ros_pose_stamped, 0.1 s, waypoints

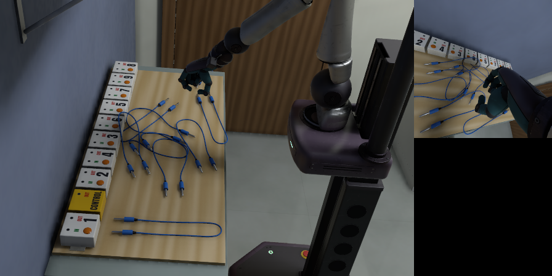R 450 -102 225, 2 5 -100, 90 -43 -1, 10, tips 17 28 105, 18 63 106, 6 43 73, -10 41 65, -21 39 59. Base. Camera 439 1262 1111, -2 -79 -61, -100 -3 7
pose: {position: {x: 0.4501, y: -0.1022, z: 0.2253}, orientation: {x: -0.846, y: -0.533, z: -0.021, w: 0.017}}
gripper: {position: 0.0102}
thumb: {thumb_x: 0.0173, thumb_y: 0.0278, thumb_z: 0.1052}
index: {index_x: 0.0183, index_y: 0.0627, index_z: 0.1056}
middle: {middle_x: 0.0061, middle_y: 0.0433, middle_z: 0.0734}
ring: {ring_x: -0.0099, ring_y: 0.0405, ring_z: 0.0651}
little: {little_x: -0.0212, little_y: 0.0390, little_z: 0.0586}
base: {forward: 0.0000, left: 0.0000, turn_left: 0.000}

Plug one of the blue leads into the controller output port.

pose: {position: {x: 0.4593, y: -0.0804, z: 0.2178}, orientation: {x: -0.851, y: -0.524, z: -0.022, w: 0.018}}
gripper: {position: 0.0074}
thumb: {thumb_x: 0.0173, thumb_y: 0.0318, thumb_z: 0.1051}
index: {index_x: 0.0183, index_y: 0.0587, index_z: 0.1056}
middle: {middle_x: 0.0061, middle_y: 0.0443, middle_z: 0.0734}
ring: {ring_x: -0.0099, ring_y: 0.0395, ring_z: 0.0651}
little: {little_x: -0.0211, little_y: 0.0389, little_z: 0.0604}
base: {forward: 0.0002, left: 0.0001, turn_left: 0.000}
